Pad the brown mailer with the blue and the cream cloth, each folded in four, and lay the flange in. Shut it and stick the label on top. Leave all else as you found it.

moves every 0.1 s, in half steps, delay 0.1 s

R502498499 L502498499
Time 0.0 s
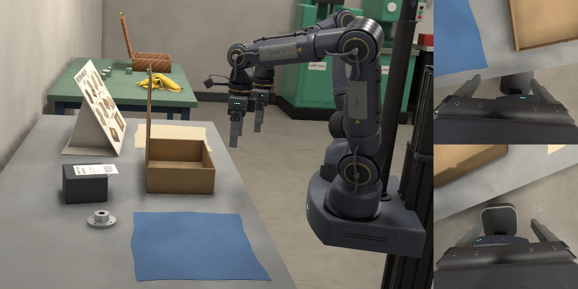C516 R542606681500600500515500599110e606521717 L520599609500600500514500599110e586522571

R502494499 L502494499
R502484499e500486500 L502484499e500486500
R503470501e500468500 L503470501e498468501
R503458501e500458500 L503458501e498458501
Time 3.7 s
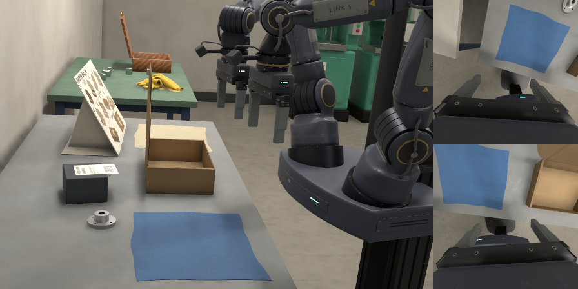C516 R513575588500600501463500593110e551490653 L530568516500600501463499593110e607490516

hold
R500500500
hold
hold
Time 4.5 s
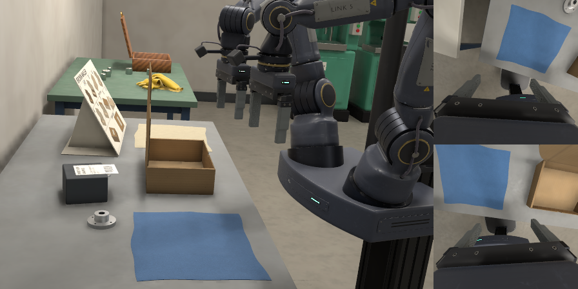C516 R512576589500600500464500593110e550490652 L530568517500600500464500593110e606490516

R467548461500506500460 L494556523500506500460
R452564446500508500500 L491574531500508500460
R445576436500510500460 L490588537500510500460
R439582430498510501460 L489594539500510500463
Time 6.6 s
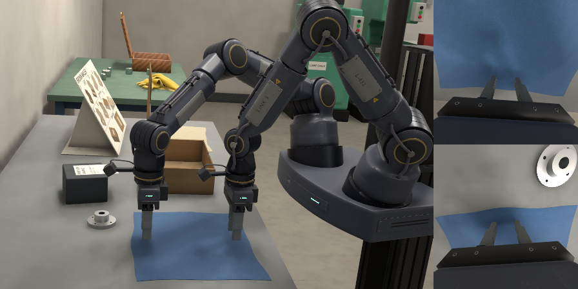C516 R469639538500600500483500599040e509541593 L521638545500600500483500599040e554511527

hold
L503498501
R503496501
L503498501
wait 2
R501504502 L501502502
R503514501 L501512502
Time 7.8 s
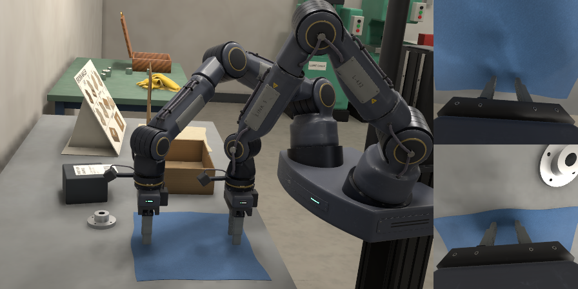C516 R469643538500600500483500599040e509544592 L521643545500600500483500599040e551513529

R503506501 L501506502
R503508501 L501504502
L502504499
hold
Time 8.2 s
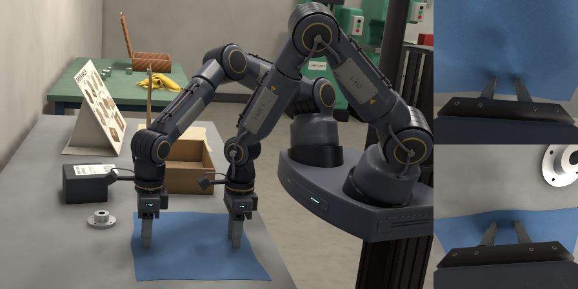C516 R469644538499600500483500599040e509544592 L521644545500600500483500599040e550514529

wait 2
R503506501500500500490 L502506499500498500490
R503506501500500500490 L502506499500498500490
R503506501500500500490 L502504499500500500490
hold
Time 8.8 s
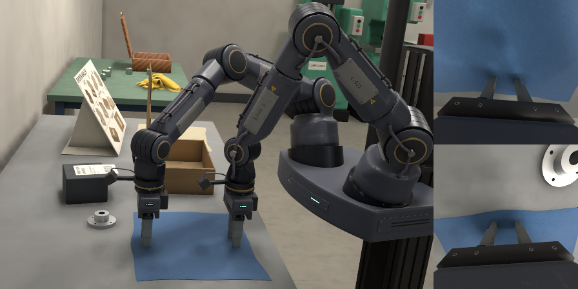C516 R469644538499600500484500599032e509544592 L521644545500600500483500599040e550514529

R504506503500500500490
R504506503500500500490 L503506501500500500490
R504506503500498500490 L503506501500500500490
L503506501500500500490
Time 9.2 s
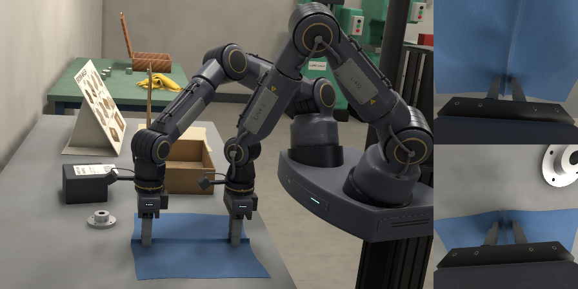C516 R469644538499600500483500599029e509544592 L521644545500600500483500599021e550514529

R503506501500500500490 L503506501500500500490
R503506501500500500490 L503506501500500500494
R504506503500500500490 L503506501500500500494
R504506503499500498490
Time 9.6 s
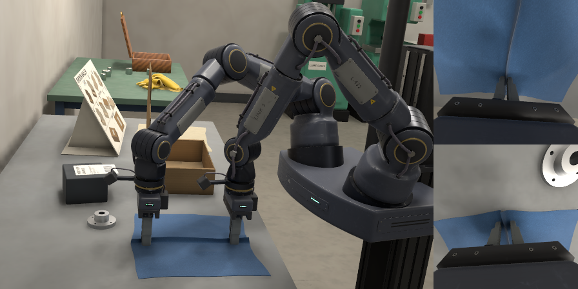C516 R469644538499600500483500599020e509544592 L521644545500600500483500599003e550514529

R503506501501500497492
R503506501502500499495
hold
hold
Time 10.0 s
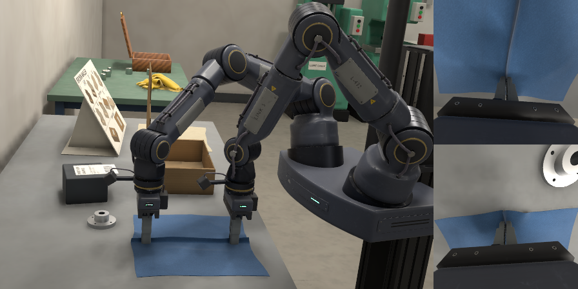C516 R469644538500600500483500599002e509544592 L521644545500600500483500599003e550514529

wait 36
R504496500 L504494498
R506480499 L507478496
R508454494 L508452494
R511432490 L511432490
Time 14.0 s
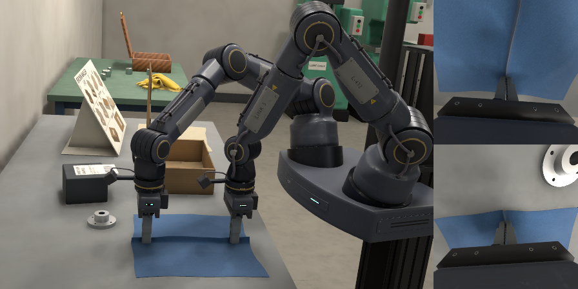C516 R469641537500600501483499599002e510541592 L521641544500600500483500599003e554511527

R511422486 L511424486
R511422483 L511424483499500498500
R513424478499500498500 L515424477
R519426472 L519424470
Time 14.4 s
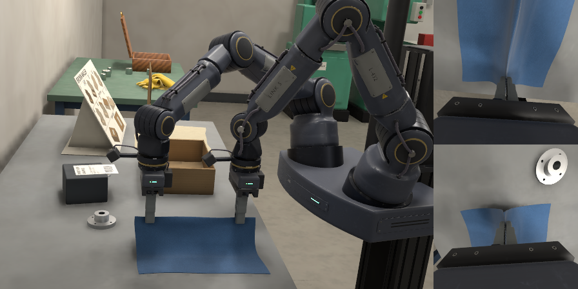C516 R472625534500600500483500599002e513534593 L523625541500600500483500599003e568501522

R522428464 L522430464
R526432460 L526434462
R526436460 L526436462
R524440468 L525440465
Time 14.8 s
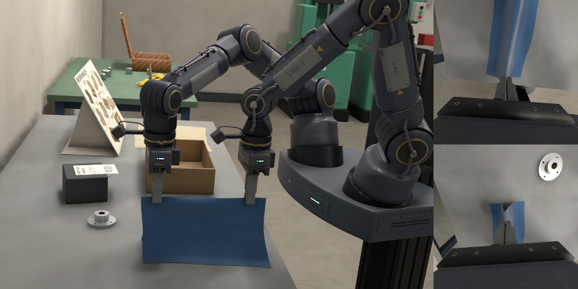C516 R476610526500600500483500599002e518531589 L528609533500600500483500599003e584495517

R518460486498500501500 L517460485497500499500
R511484508496500500500 L508486507495500498500
R500516536493500499500 L500516536493500499500
R492538554492500497500 L494538555493500499500
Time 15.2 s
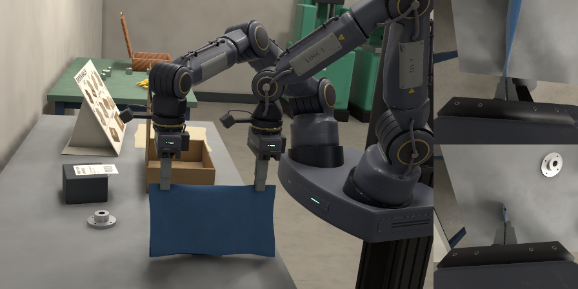C516 R479604524500600498483502599002e519526592 L531603531501600498483502599003e587493518

R492548563492500497500 L492548563493500499500
R492552563493500499500 L492552563493500499500
R492550563493500499500 L493552562493500499500
R492550563493500499500 L492552560493500499500
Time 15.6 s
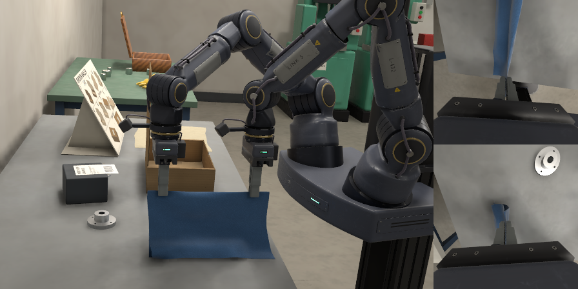C516 R477614537502600492483508598002e515522602 L529614544502600492483508598003e572497527

R492552563493500499500 L491552561493500499500
R491554561493500499500 L491552561493500499500
R491554561493500499500e470512547 L492554563493500499500
R492550560493500499500 L492552560493500499500
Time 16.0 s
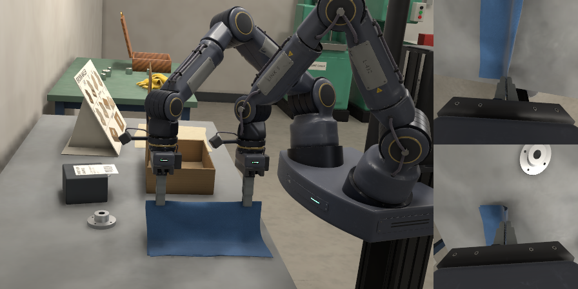C516 R475626550503599487483513598002e509523612 L527626557503599487483514598003e559503541

R493550557493500499500 L493550557493500499500
R493546553493500499500 L493544553494500501500
R494538546495500498500 L494538546494500501500
R497530538496500500500 L495530539496500500500
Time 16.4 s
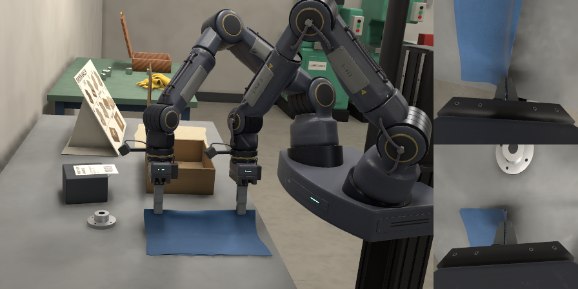C516 R473637562503598482483519597002e504526620 L525636569503598481483519597003e552511556

R498522528 L498522526
R498514519498500501500 L499514516498500501500
R499506507 L500506509
hold
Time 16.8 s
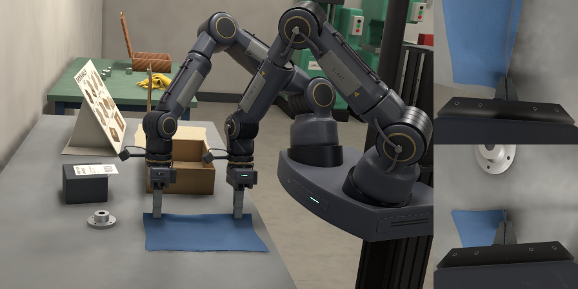C516 R472641567503598480483521596002e503528623 L524641574504598479483521596003e549515561

hold
hold
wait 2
L503500496
hold
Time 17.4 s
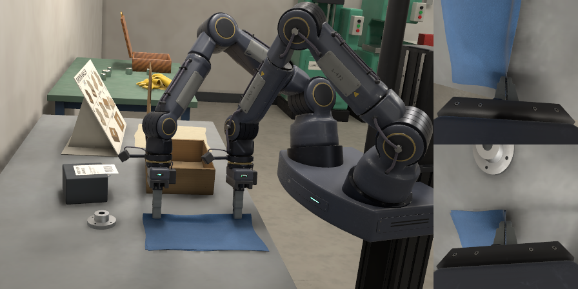C516 R472641567503598480483521596002e503528623 L524641574503598479483521596003e549515561

hold
hold
R502498499500500500538 L503498501500500500538
R503498501 L501498502
R502496504 L500498504
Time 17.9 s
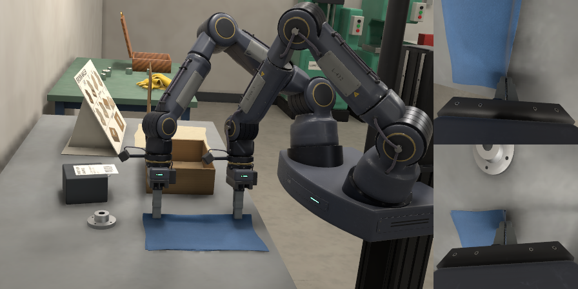C516 R472641567504598480483521596002e503528623 L524641574504598479483521596003e549515561

R500496504500502500500 L501498506
R501494506 L502496508502502499500
R501494506 L500494509
R500488509 L498490510e500500491
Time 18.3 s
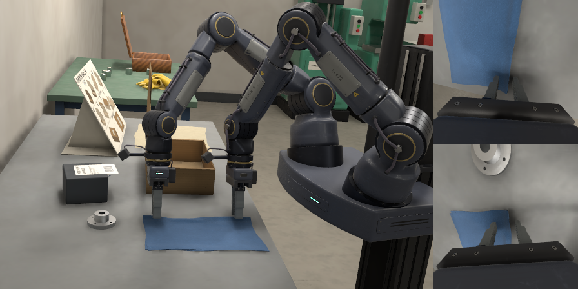C516 R471640568503598479484521597040e503527624 L523640576504598480484521597041e549515561

R501482511502498499500 L499484512503500501500
R502472517503496501500 L499472512505504502500
R504464521504490503500 L496464506505510502500
R512460523503472505500 L490462485507528501500
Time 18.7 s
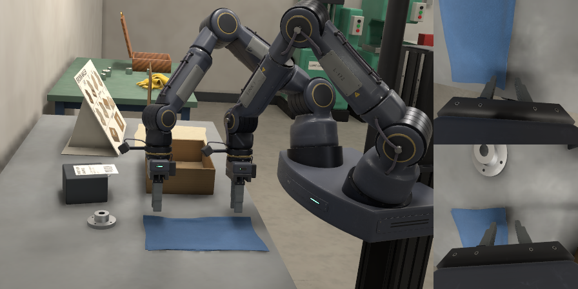C516 R471635572503598481481519596040e505523627 L522635578502598482487518598041e552512557

R522462520502454508500 L484464459509546500500
R531466518501436511500 L479466432512564501500
R538468517502424513500 L475468416513578500500
R540468513500418513500 L474470410513584500500
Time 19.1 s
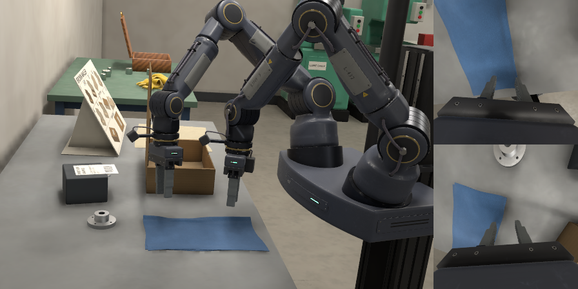C516 R477628576504599484439515578040e508518634 L518627565496600491531510594041e555507537

R544470507500416513500 L472472411513586500500
R554474491500416513500 L466474421513586500500
R560480472500418513500 L461478432512586501500
R563484457499422512500 L457484443512582501500
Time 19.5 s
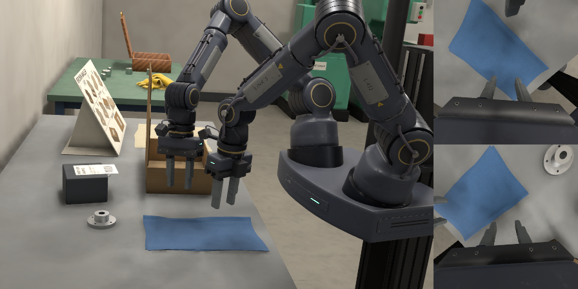C516 R488622574503599486404507527040e511514638 L510622548495600505582502558041e561511512

R562488450499428512500e497502481 L459488456512574501500
R549492459500446509500 L470492468510556502500
R531494473500466504500 L481496480505536502500
R516496487499484503500 L491498491503518501500
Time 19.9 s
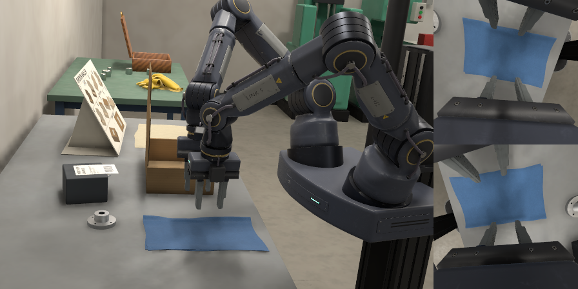C516 R498620566502599487401501486040e511514634 L503620540498599513598500519041e561518500

hold
R503498501500500500500
hold
hold
hold
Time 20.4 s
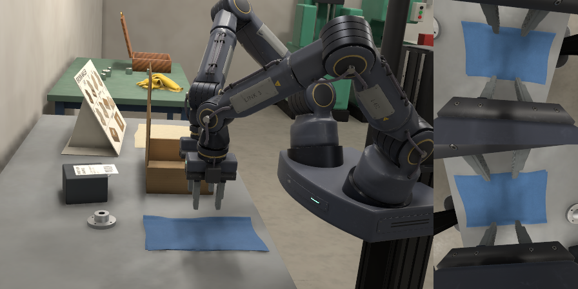C516 R499620565502599487401500484040e511514634 L503620540498599514599500517041e561519500

hold
L502498504
hold
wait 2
R503506501500500500530 L502506499500502500530
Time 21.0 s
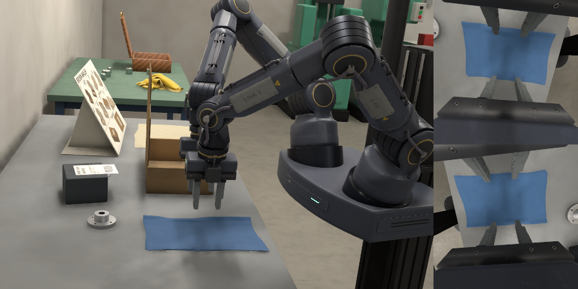C516 R499620565502599487401500484040e511514634 L503620540498599514599500517041e561519500

R504516503 L502516499
R504528503 L502528499
R504538503500502500500 L503538501500502500500
R504548503 L504548500e478532493
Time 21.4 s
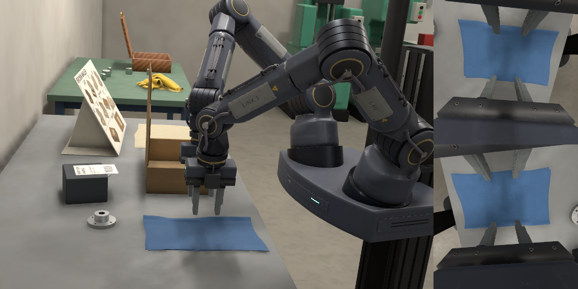C516 R499626566503599487401501484040e509516631 L503626540498599514599500515050e559522500

R504552503498502501500 L502552499498504501500
R505548504498504501500 L502548499
R505544504 L502544499500502500500
R504532503 L502532499
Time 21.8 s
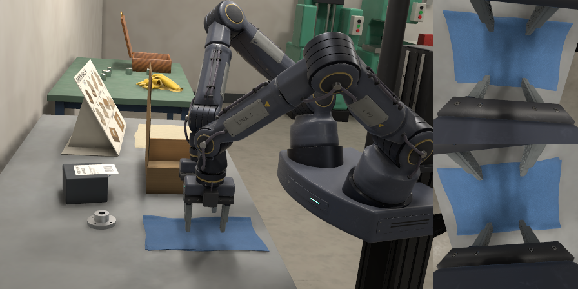C516 R500637566502599486401500486070e506521627 L503637540499599513599500513071e554528499

R504520503 L502520499501502502500
R503508501
hold
hold
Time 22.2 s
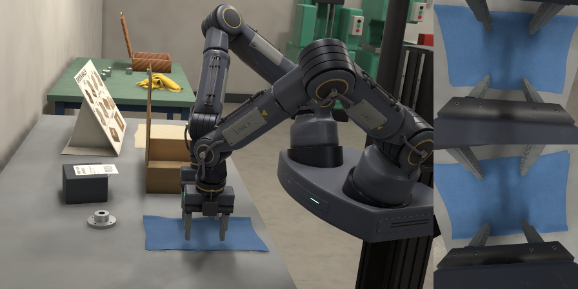C516 R500640566502599486401500486070e506523626 L503640540498599514599500512071e553530499

hold
R501502502500502500500 L500504500
R501508502 L501510502
R503512501 L501514502500498500500
R502514499 L501514502
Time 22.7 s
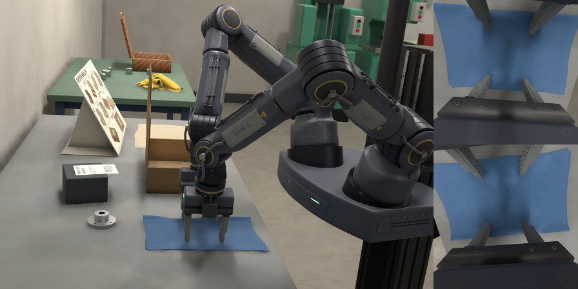C516 R500641566502599486401500487070e505523625 L503642540498599514599500513071e552531499

R502512499 L503512501
R502508499 L503510501
R502504499 L501506502
R502506499500502500500 L501506502
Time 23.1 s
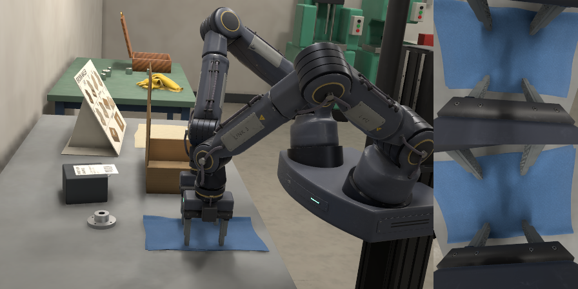C516 R500643566502599486401500487070e505525624 L503643540498599514599500513071e551532499

hold
L501506502500500500500
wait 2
R501506502500500500490 L503506501500500500490
R501506502500500500490 L503506501500500500490
R503506501500500500490 L503506501500500500490
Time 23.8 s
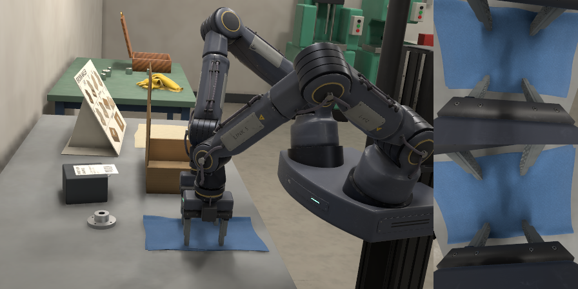C516 R500643566502599486401500488070e505525623 L503643540498599513599500513070e551532500

hold
L503506501500500500490
L503506501500500500490
R501506502500500500490 L503506501500500500490
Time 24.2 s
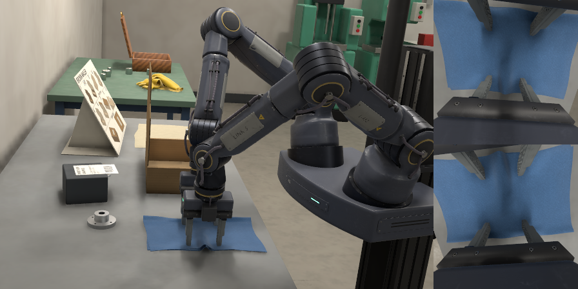C516 R500643566502599486401500488061e505525623 L503643540498599513599500513061e551532500

R501506502500500500490
R501506502500500500490 L503506501502500499490
R501506502500500500490 L504506503502500499490
R501506502500500500490 L504506503500500500490
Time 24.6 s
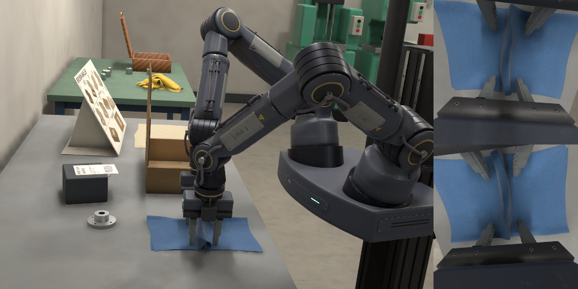C516 R500643566502599486401500487046e505525623 L503643540498599514599500513041e551532499

R501506502500500500490 L503506501500500500490
R504506503500500500490 L503506501500500500490
R504506503500500500490 L504506500500500500490
R501506502500500500490 L504506500500502500490
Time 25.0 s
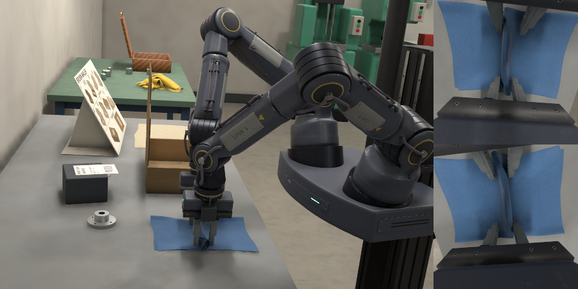C516 R500643566502599486401500487026e505525623 L503643540498599513599500514022e551532500

R501506502500502500490 L503506501500500500490
R501506502500502500490 L503506501500500500493
R502506504500500500491 L503506501500500500493
R502506504500500500494
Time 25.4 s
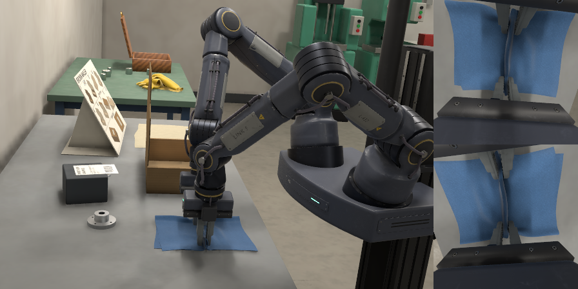C516 R500643566501599486401500488008e505524623 L503643540498599513599500513005e551532500

hold
hold
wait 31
R502496504 L503498501
R502486504 L503486501
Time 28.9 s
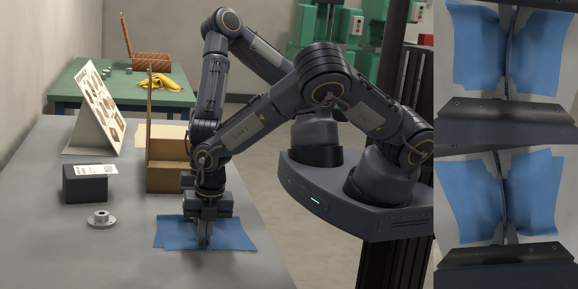C516 R500643566501599486401499488006e505524623 L503643540498599513599500513004e551531500

R504468503 L503468501
R504448503 L503448501
R503434501499498498500 L504434503500502500500
R502424504 L502424504
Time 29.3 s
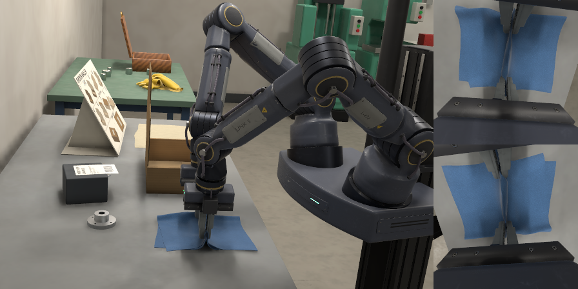C516 R500635566501599486401500488005e508519628 L503635540498599513599500513004e556526499

R500416509 L500416509
R499412516 L500412518
R498408528 L498408528
R497408538 L496406536
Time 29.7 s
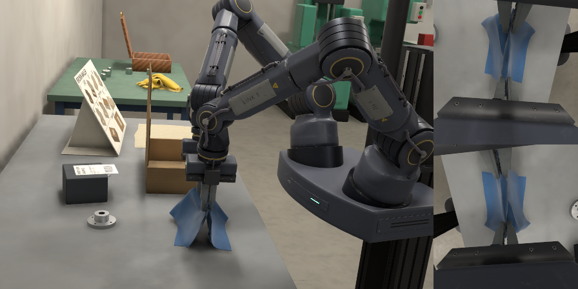C516 R499617569502599486401500487005e515509639 L503617543498599513599500512004e562516502

R493414548501500502500 L491412549501500502500
R488420560500500504500 L489422562
R484436573500500504500 L485436575500500504500
R478452585499500507500 L478450585497500508500
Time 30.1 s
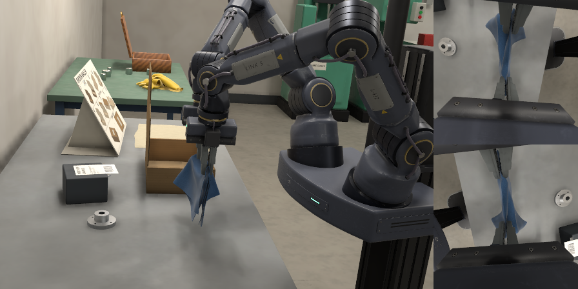C516 R497599580500599486401498487005e527501652 L500599554497599514599501513004e563511509

R474462594498500510500 L474462594498500510500e471496549
R473468601499500512500 L473470601499500512500e466502553
R472474604499500512500 L472474604500500513500
R471480602499500512500 L471478602500500513500
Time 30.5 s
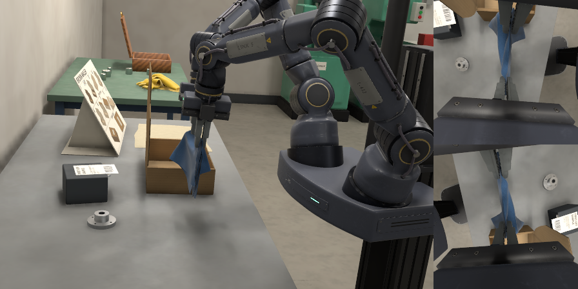C516 R491591600493599485401491487005e542496663 L494591575490599512599509512004e557510520

R470484603500500513500 L470484603500500513500
R469490601500500513500 L469490601498500514500
R469496606500500513500 L469496606498500514500
R470500603499500512500 L470500603498500514500
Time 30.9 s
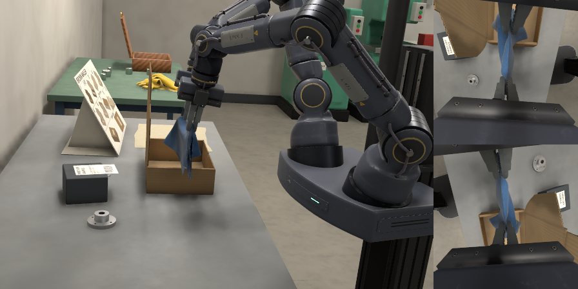C516 R484588623484597484403482488005e554493667 L487588597480597511598518512004e550512537

R469500606498500514500 L469502606498500514500
R467500602498500514500 L469500601498500514500
R468500604500500513500 L468500604500500513500
R470502603500500513500 L469500601500500513500
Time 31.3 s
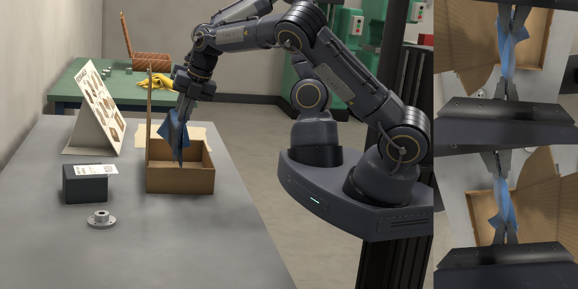C516 R476589645474595482405472488005e558492668 L480589619471595510595528512004e546518557

R472500591500500513500 L472500591500500513500
R479498574499500512500 L478500572499500512500
R486498552 L485500550500500509500
R491498531500500504500 L492498533
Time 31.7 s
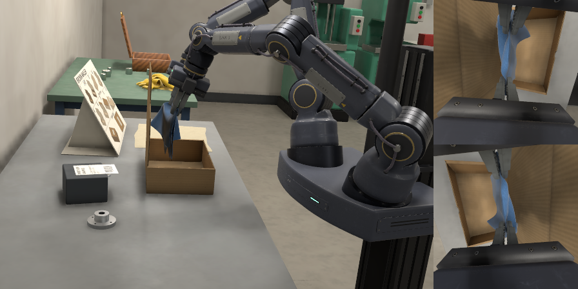C516 R470589664467592481407464488005e556493669 L474589638464593509593535512004e545526573

R497498515 L497498515
L501498502499500503500
hold
hold
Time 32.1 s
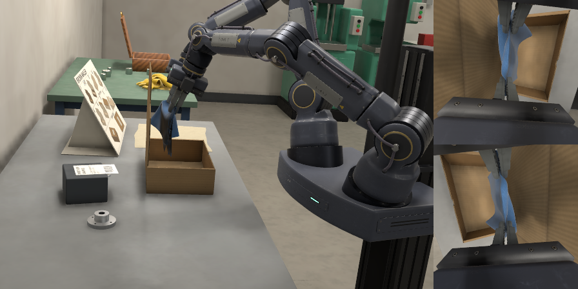C516 R469589667466592481408463488005e556493670 L473589641462592509592537512004e545527575

hold
hold
R503498496
L503498496
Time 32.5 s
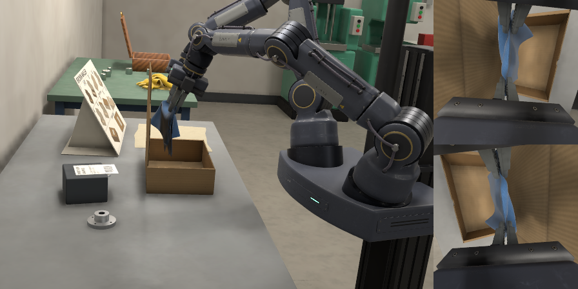C516 R469589667466592481408463488005e556493670 L473589641462592509592537512004e545527575

hold
R504498498
hold
hold
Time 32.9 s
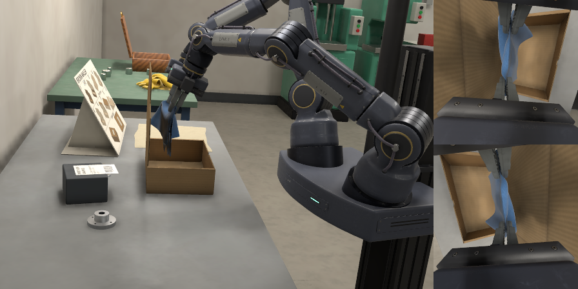C516 R469589667466592481408463488005e556493670 L473589641462592509592537512004e545527575

R496508497501500502500 L498508496501500502500
R488520495500500504500 L488520495500500504500e489516497
R477536489499498507500 L475538490499500507500
R466550486499498512500 L467550488500500509500
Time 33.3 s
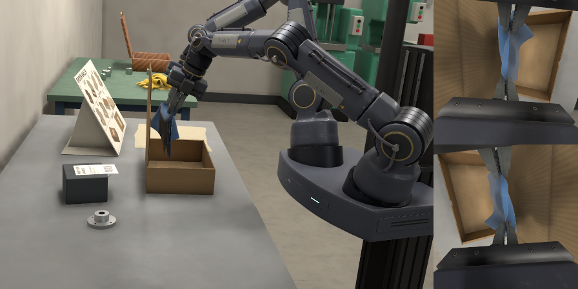C516 R467592666464591481409461488005e552495671 L471592640460591509591539512004e543530575

R463558485499498512500e452532534 L467560488500500509500
R469562487500500509500 L470562490500498509500
R485562492 L486562494
R502564495500500500500 L502564495500500500500
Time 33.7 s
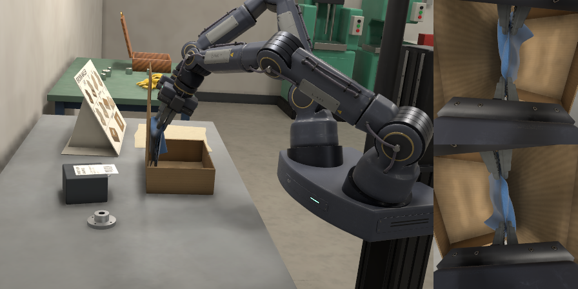C516 R460606663458589480411455488005e542502677 L463606638455589508589544512004e540536576

R521558501500500496500 L520558499502500495500
R536554504502500490500 L535556502502500490500
R545550504503500487500 L545552504501500488500
R549550504503500487500 L549550504503500487500
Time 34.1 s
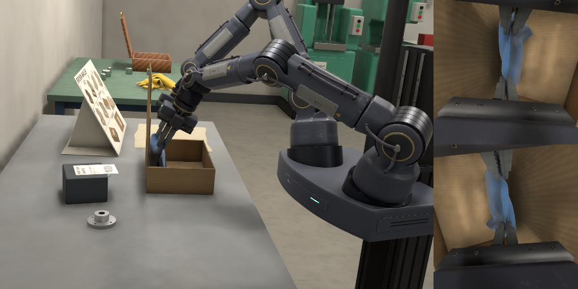C516 R464619664463591481409460487005e537506680 L468619638459591509591540512004e539539576

R553548507503500487500 L554548504502500486500
R555546506502500486500 L555546506502500486500
R555544506502500486500 L555546506502500486500
R552544505502500486500 L553544507502500486500
